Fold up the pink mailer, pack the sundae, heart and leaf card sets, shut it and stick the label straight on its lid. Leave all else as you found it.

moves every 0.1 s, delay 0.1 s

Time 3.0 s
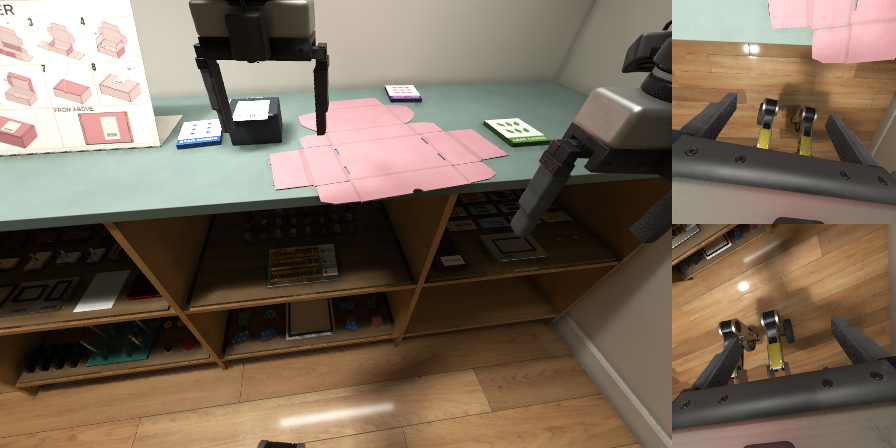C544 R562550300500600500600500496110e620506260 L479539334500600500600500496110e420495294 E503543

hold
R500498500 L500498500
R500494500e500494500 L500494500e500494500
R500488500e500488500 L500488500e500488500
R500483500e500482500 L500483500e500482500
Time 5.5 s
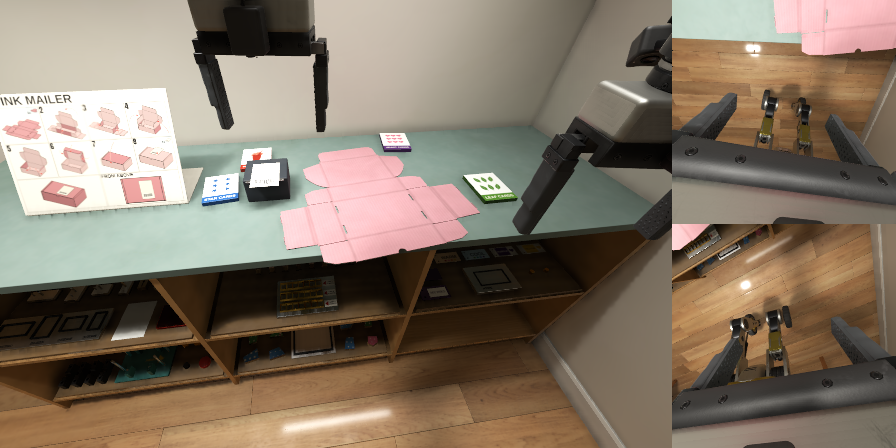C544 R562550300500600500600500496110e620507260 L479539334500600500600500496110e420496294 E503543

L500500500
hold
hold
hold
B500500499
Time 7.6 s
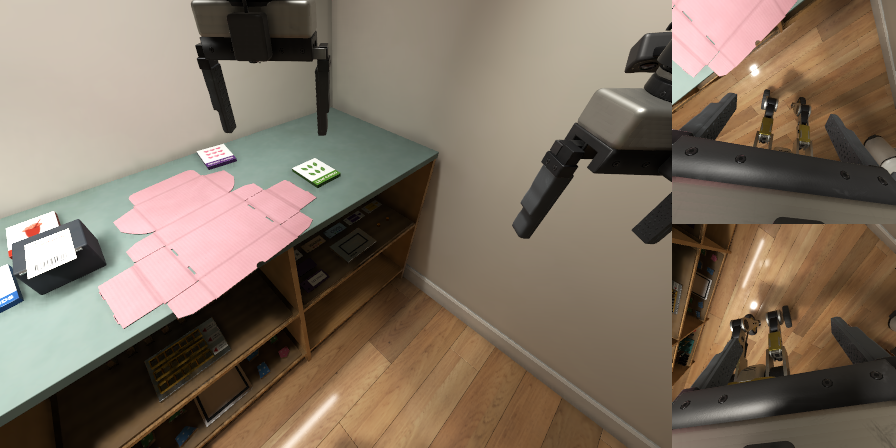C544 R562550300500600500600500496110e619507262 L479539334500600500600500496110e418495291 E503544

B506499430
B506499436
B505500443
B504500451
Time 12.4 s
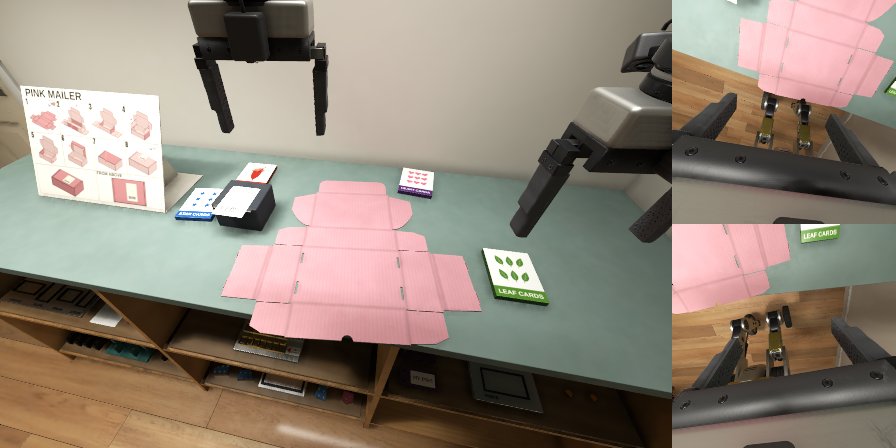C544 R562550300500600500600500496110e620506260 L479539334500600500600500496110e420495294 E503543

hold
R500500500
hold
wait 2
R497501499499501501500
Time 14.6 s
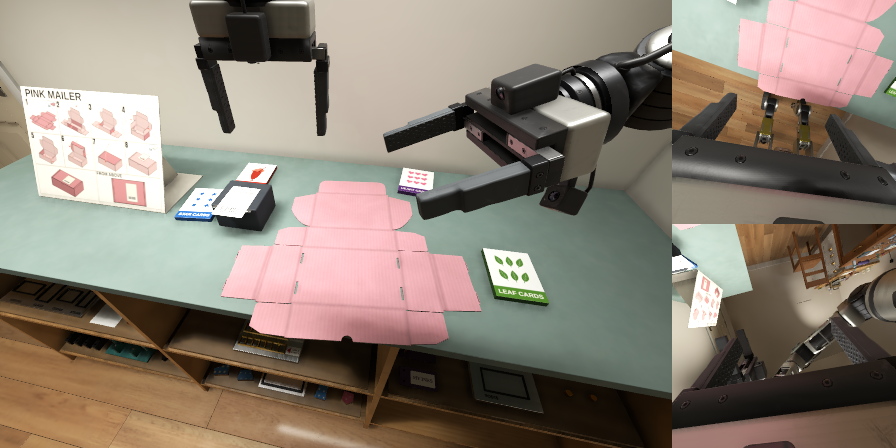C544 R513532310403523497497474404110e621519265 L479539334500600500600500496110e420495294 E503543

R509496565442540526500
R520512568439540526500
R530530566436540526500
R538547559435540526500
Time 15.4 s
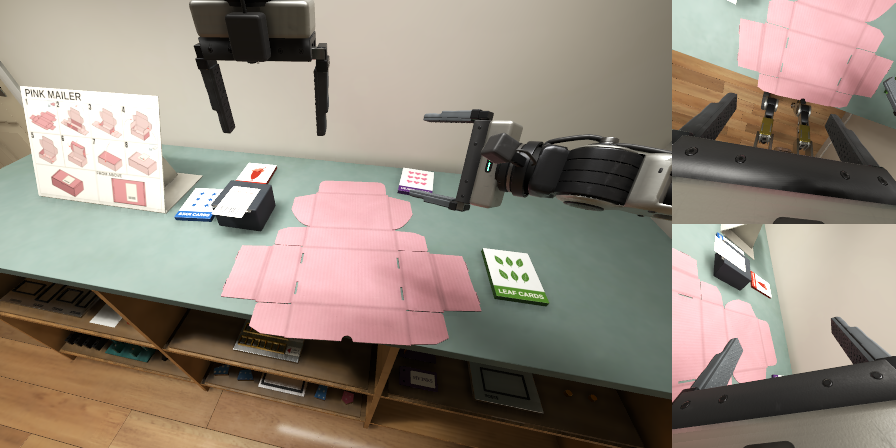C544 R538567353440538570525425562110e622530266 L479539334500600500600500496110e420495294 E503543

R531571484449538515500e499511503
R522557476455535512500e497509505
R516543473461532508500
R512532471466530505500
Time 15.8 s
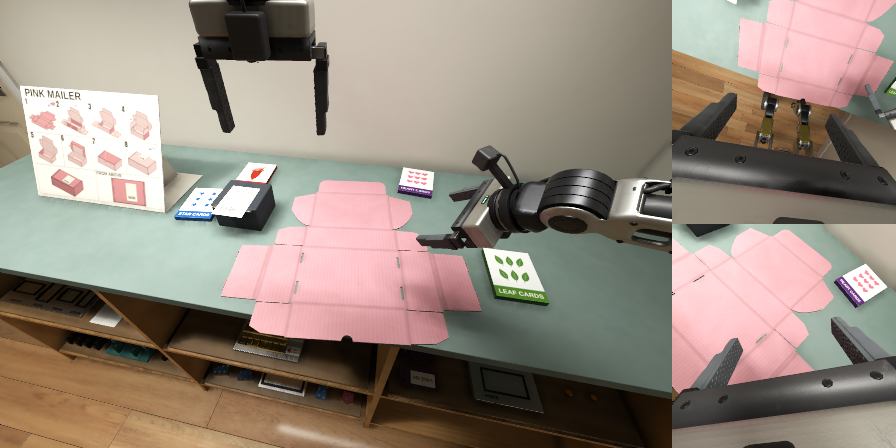C544 R548592345464575555571483569110e621534268 L479539334500600500600500496110e420495294 E503543

R509524470471528503500e495504508
R507518469474526500500e496506507
R506513469476524499500e495508507
R506510470479522498500e495505507
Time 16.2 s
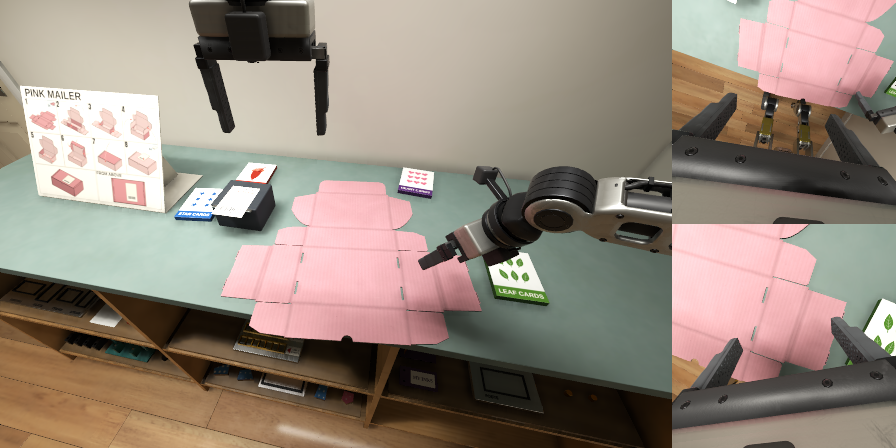C544 R552600333479591535591504542110e620536270 L479539334500600500600500496110e420495294 E503544

R506507472481519496500e495505507
R506504474484517495500
R505502477486515496500
R505501480488512496500
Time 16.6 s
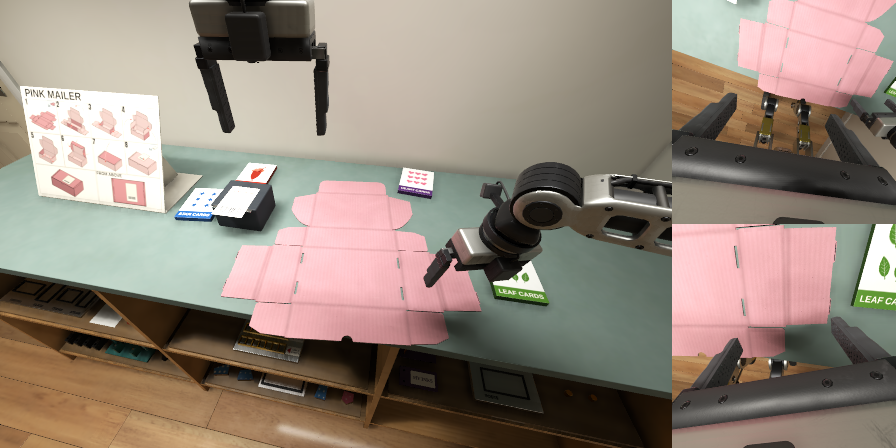C544 R555603321492599514599506513110e618538273 L479539334500600500600500496110e420495294 E503543

R504500484491510496500e496505504
R503500487493508496500
R502500490495505497500
R501499495497503498500
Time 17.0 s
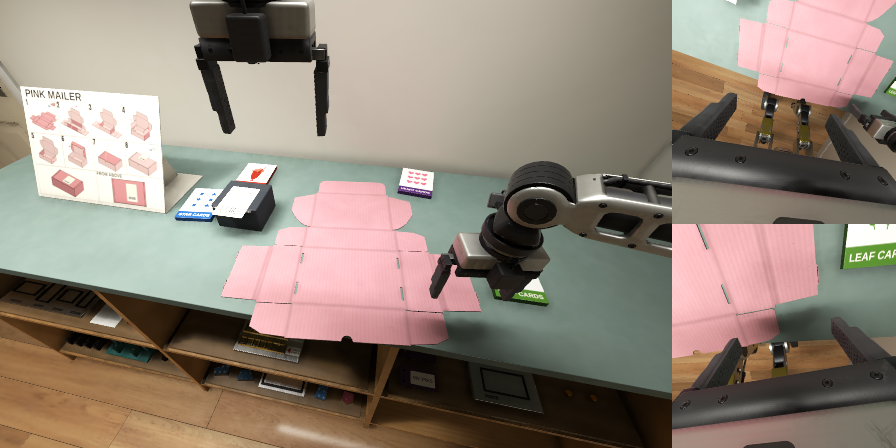C544 R556603315499600502600501498110e617539274 L479540334500600500600500496110e420495294 E503543

R500500498
hold
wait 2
R500500500500500500460 L497507498500500500460
R500500500500500500460 L493517496500500500460
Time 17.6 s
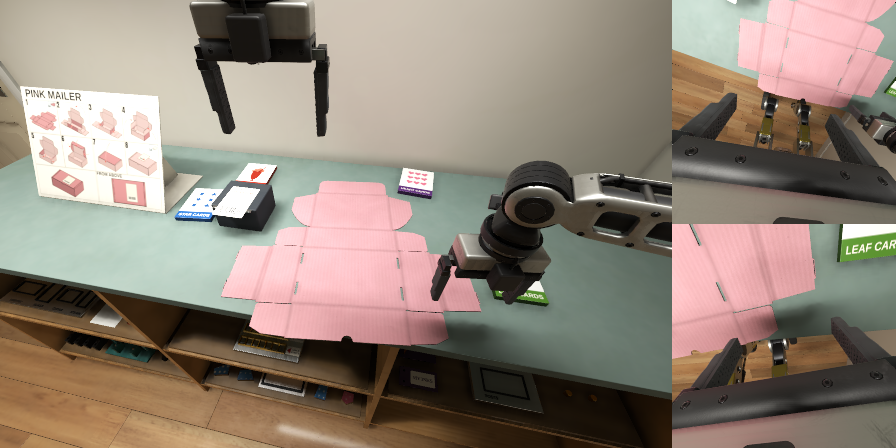C544 R556603314500600500600500497110e616539275 L479540334500600500600500496110e420495294 E503543

R500500500500500500460 L488531492500500500460
R500500500500500500460 L485541489500500500460
R500500500500500500460 L482547488500500500460
R500500500500500500470 L481549488500500500463e477518495
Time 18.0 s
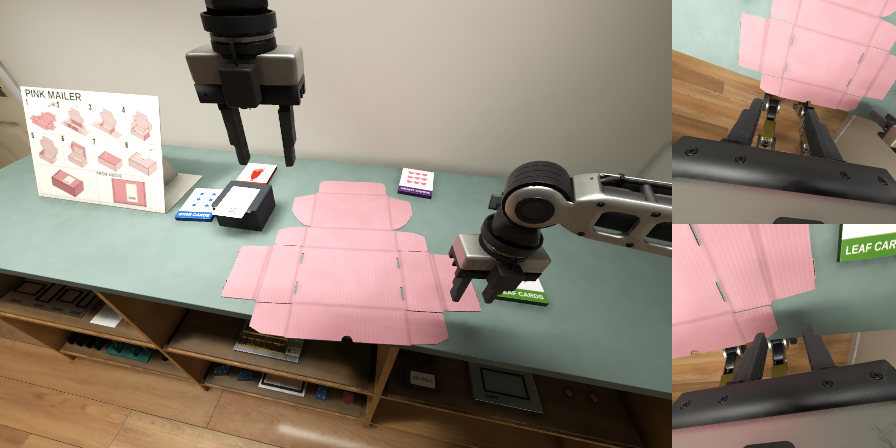C544 R556603314500600500600500496030e616539274 L475552331500600500600500496037e413501294 E503543

L481549487e478518494
L482549487e480520495
L482549487e481521495
L481549487e483521495
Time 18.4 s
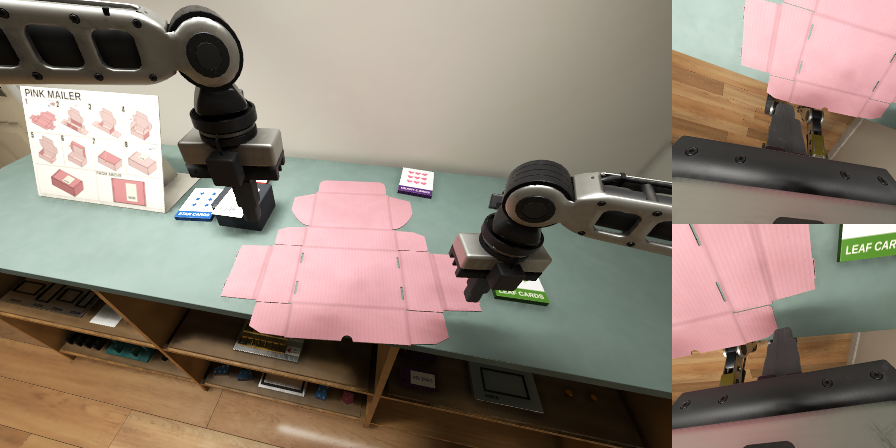C544 R556603314500600500600500496000e616539274 L466575325500600500600500496000e402511291 E503543

L481549487e483522494
R500501500 L481549488e485522494
R500508499 L482549488e488522495
R500517497 L484549489e492520497
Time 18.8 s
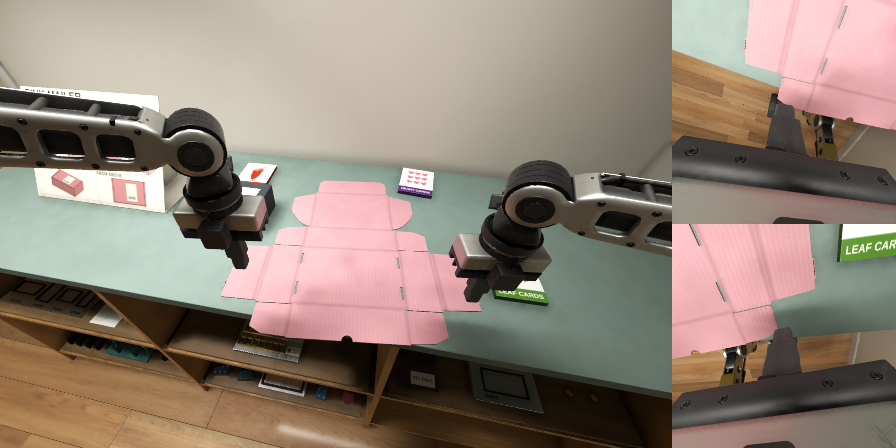C544 R556603314500600500600500496000e616539274 L459594320500600500600500496000e397518289 E503543

R500531496 L489548492
R501541496500500501500 L493544495
R501539496 L497538498
R500531497 L499531500
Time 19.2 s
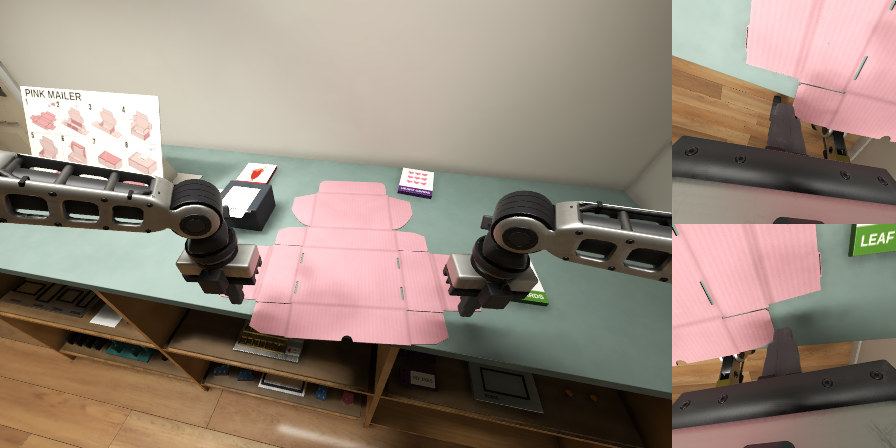C544 R557617312500600500600500496000e616546274 L453617316500600500600500496000e396530290 E503543

R500522499 L500523500
R500516500 L500516500
R500511500 L500512500
R500510500 L500510500
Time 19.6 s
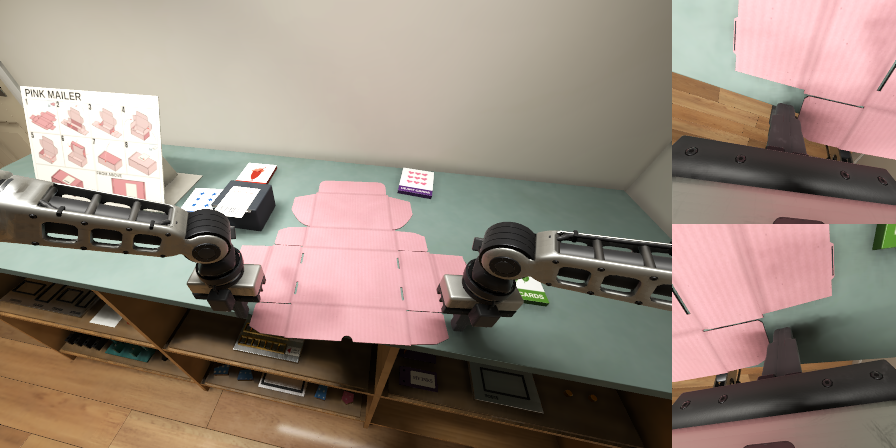C544 R557625312500600500600500497000e615549274 L453625316500600500600500496000e397533291 E503544

R500511500 L500511500e502502502
hold
hold
hold
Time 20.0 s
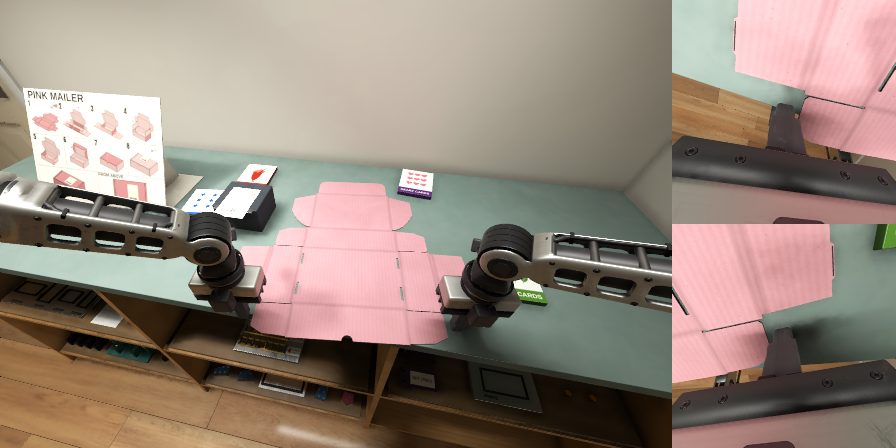C543 R557626313500600500600500497000e614549275 L453626317500600501600500496000e397533292 E503543

R495506499 L504506500499501500500
R491502499500501500500 L508502499
R487501499 L512501499
R488501499500500501500 L511501499
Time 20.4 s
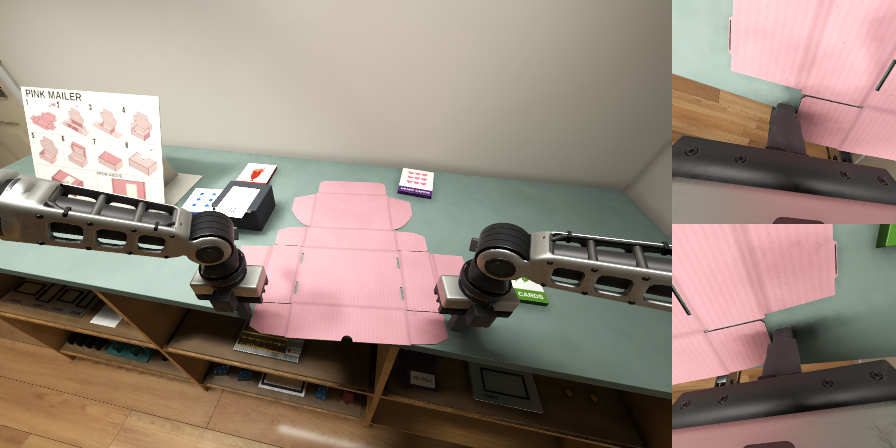C544 R555625312500600500600500496000e613550276 L455625316499600500600501496000e399533292 E503544

R493500499 L507500500
R495499500 L505499500
R495495500 L506496500
R495491500 L506491500
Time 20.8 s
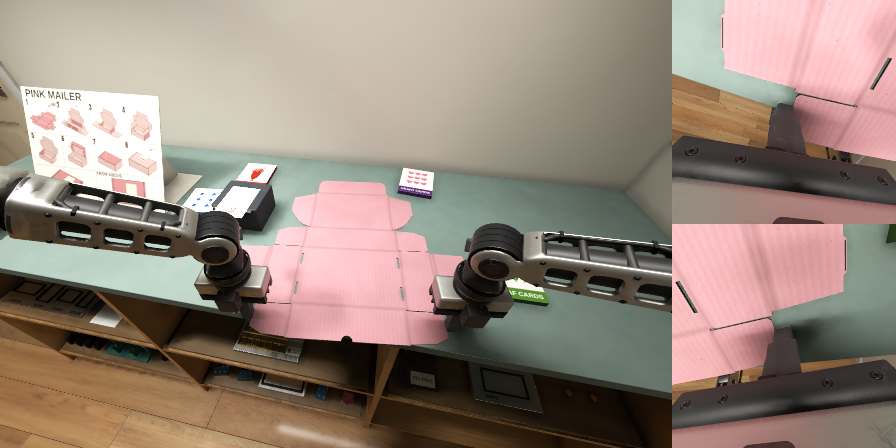C544 R554625311501600500600499495000e613550276 L456625316498600500600502496000e399533293 E503543

R494487500 L507486499
R492485500 L508484499
R490483501 L509483499
R487482501 L513482499
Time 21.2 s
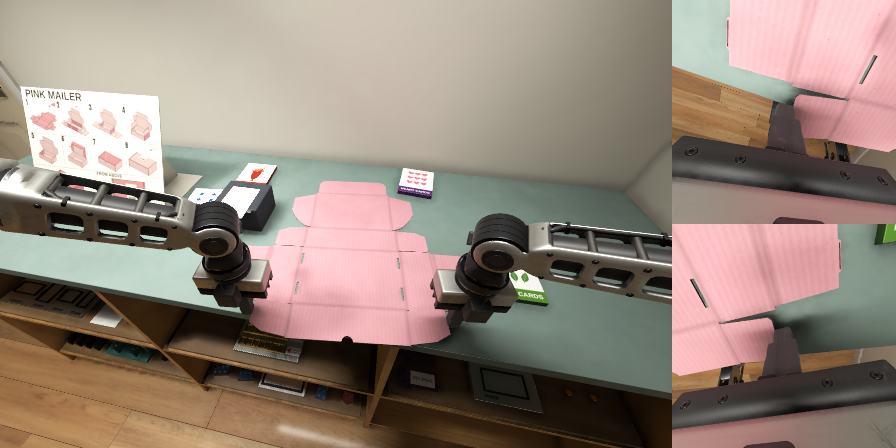C544 R553620311501600500600499495000e613548276 L457620316498600500600502496000e399531293 E503543

R481483501500499503500e495492509 L518483499500500497500e508491504
R475486502500500504500 L524486499499500496500
R469492502500500506500 L531492498499501494500
R464499503500499507500 L536499498499501493500
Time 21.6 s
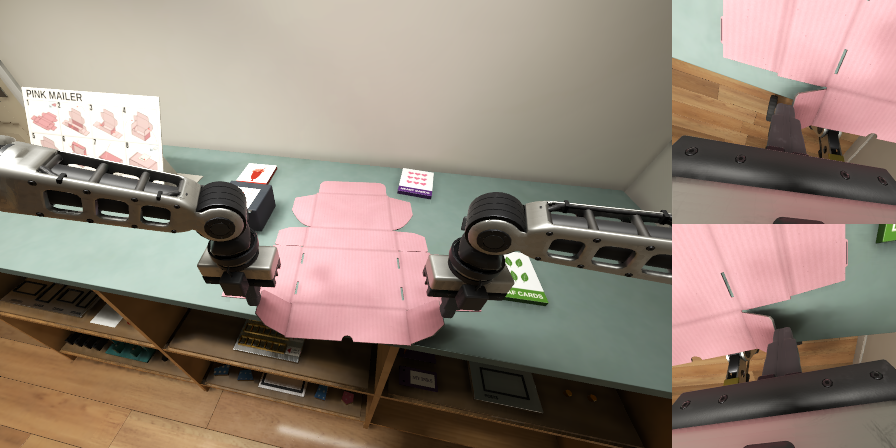C543 R547612312500600500600500495000e611545280 L463612316500600500600500496000e401527295 E503543

R466505503500500507500 L534505498499500493500
R467506502501500507500 L533506498500500493500
R470511501501500506500 L530512498500500493500
R474516502501500506500 L526517498500500495500e516511509
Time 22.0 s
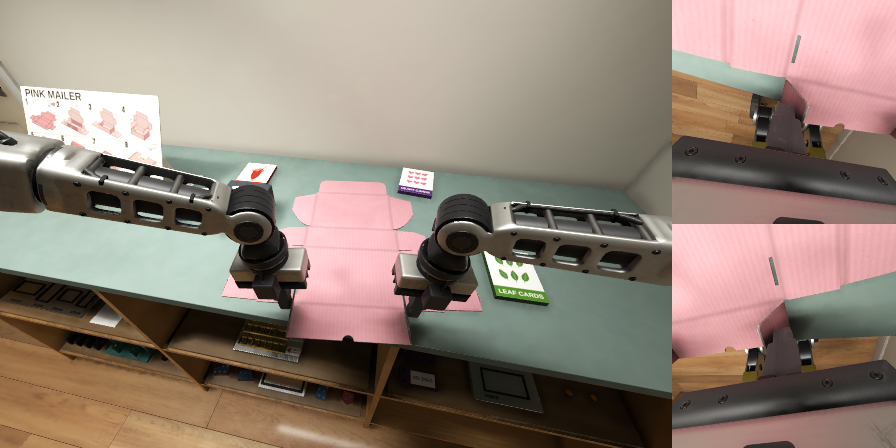C544 R532614312490599500599510496000e605548285 L478614315510600499599490495000e408530299 E503543

R481519501e488511506 L519519499500500497500e515510508
R488519501 L513519499
R493515501 L507515500
R498511500 L502511499
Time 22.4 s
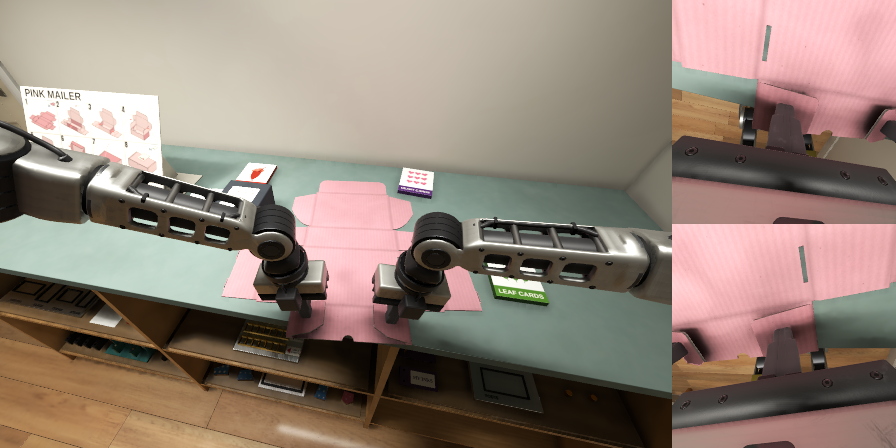C544 R524623312486599501599514496000e599554288 L486623314514599499599486495000e415536302 E503543

R501500500 L499499500
R504491500 L496491500
R510481500500500499500 L490482501500500501500
R516476499500500498500 L483477501500500502500
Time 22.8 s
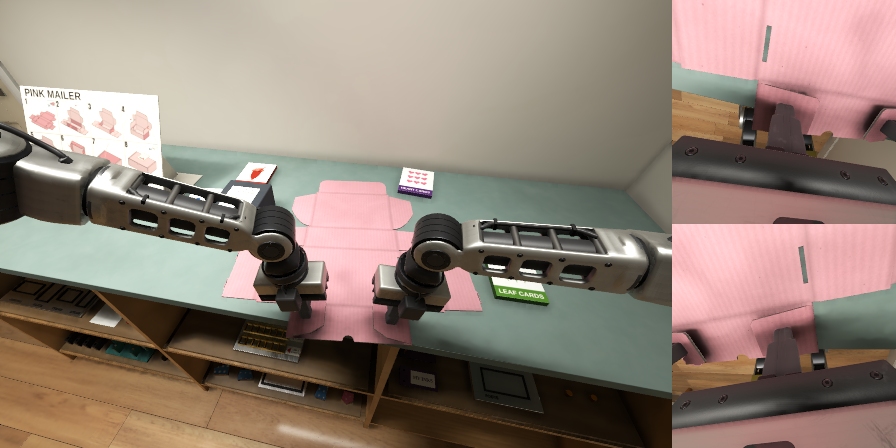C544 R525620312486599501599514496000e599553287 L485621314514599499599486495000e414535302 E503543

R524479498499500497500 L476479502500500503500
R530485498499500495500 L471484503500500504500e481486489
R535491501500500494500 L466490506501500506500e483488489
R539496506499500494500 L462496510501500507500e484492489
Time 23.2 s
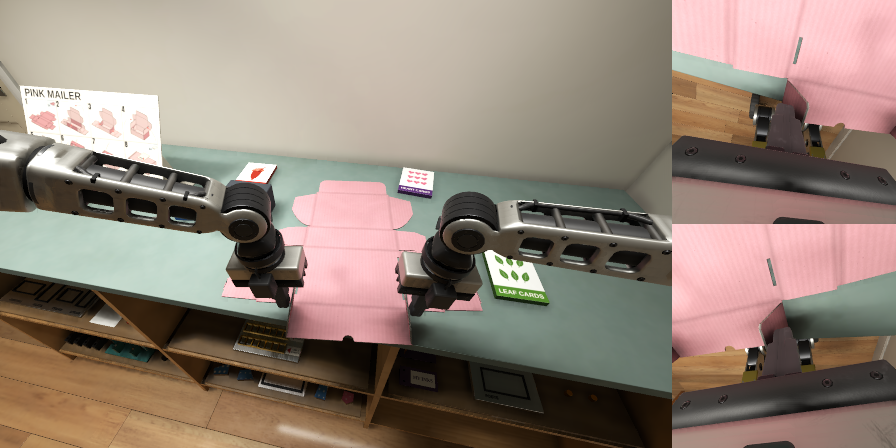C544 R536612312491600500600509496000e606548284 L474612315509600500600491495000e406529298 E503543

R540501517499500494500 L462502521500500506500e487496491
R538505529500500495500 L465505534500500505500
R531508540500500497500 L475507544
R522508549 L485507551
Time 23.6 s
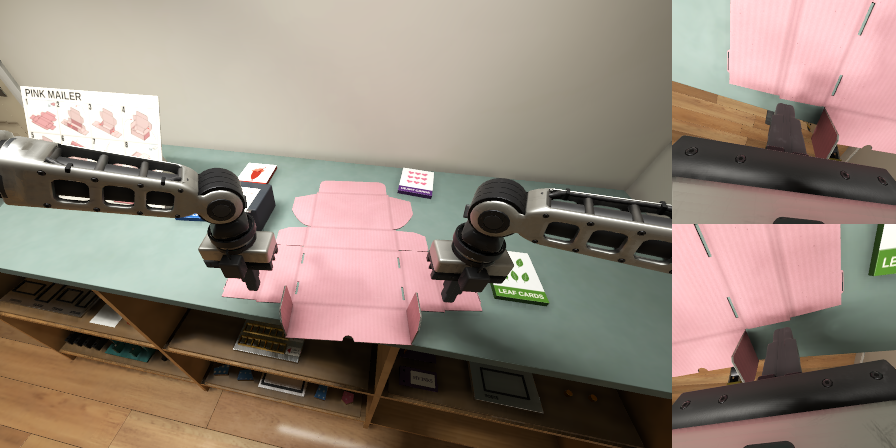C544 R553613322499600500600501496000e611545280 L458613326501600500600499495000e401527294 E503543

R514507553e479501521 L493507555
R508507555e472501526 L498508556
R505508555 L502509555
R503511552 L504510552
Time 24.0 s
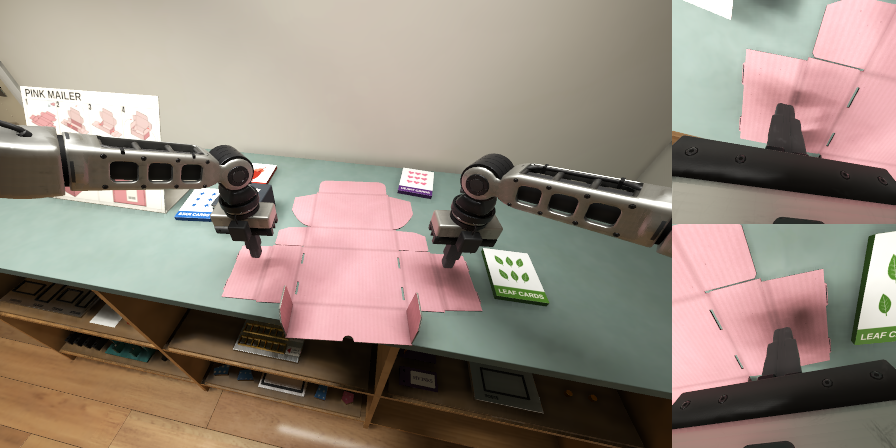C544 R558616344499600499600501496000e603545287 L455616349500600499600500495000e409532299 E503543

R502514544 L504513544
R501516534 L503516533
R500517520 L502517519
R499516508 L502516508
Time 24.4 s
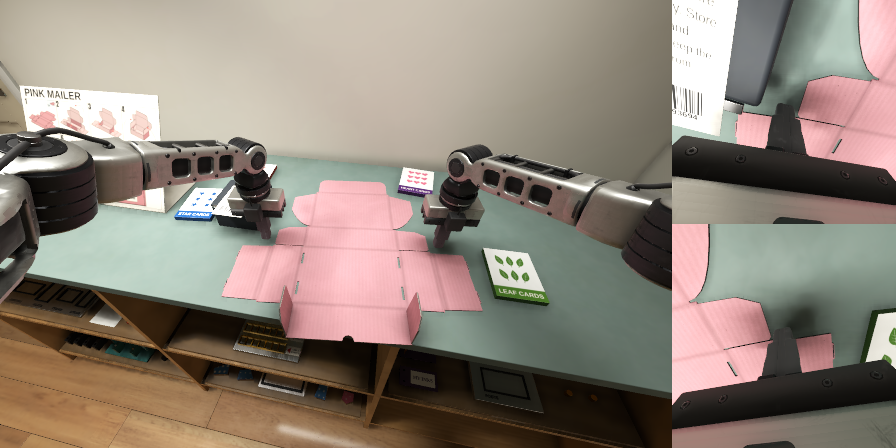C544 R559622361499600499600501496000e587549296 L455622366500600499600500495000e424541305 E503543

R499510502 L502510502
hold
hold
R496502501 L504502499500499500500e504496502
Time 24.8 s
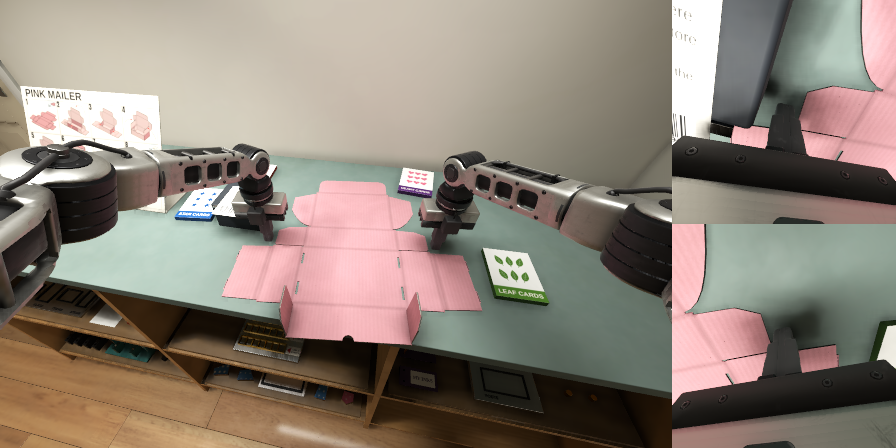C544 R559625363499600500600501496000e583552297 L456625367500600500600500495000e428544306 E503543

R492501502500499500500 L508501498e505497503
R490501502 L511501498
R491501501 L510501499
R493500501 L506500500
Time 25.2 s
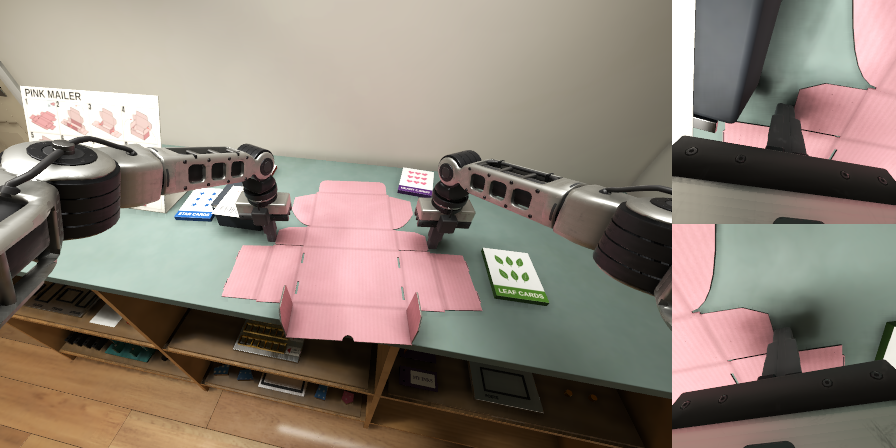C544 R556625363500600500600500497000e582552298 L458625367500600500600500496000e429543306 E503544

R494499501 L505499500
R494495500 L505496500
R494491500 L506491499
R493487500 L507487499500500499500
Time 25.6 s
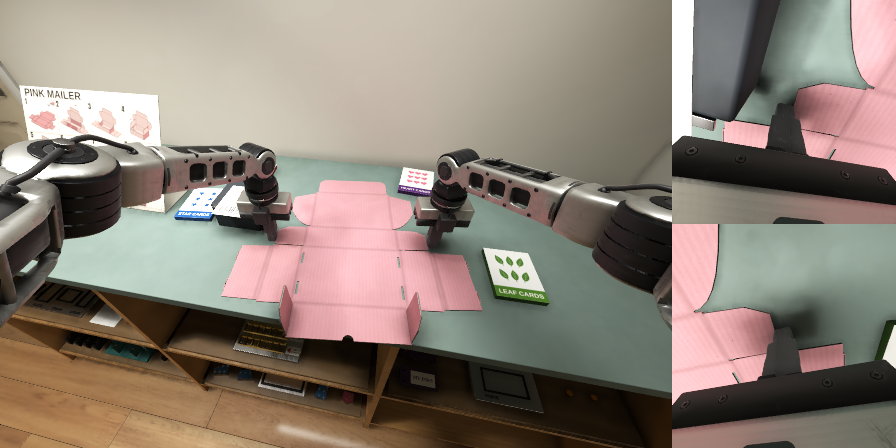C544 R556624363501600500600499496000e581551298 L458624367499600500600501496000e429543306 E503544

R492485500 L508485500
R490483501 L510483500
R486483501e499489503 L513482499
R480483501 L518483498500500497500
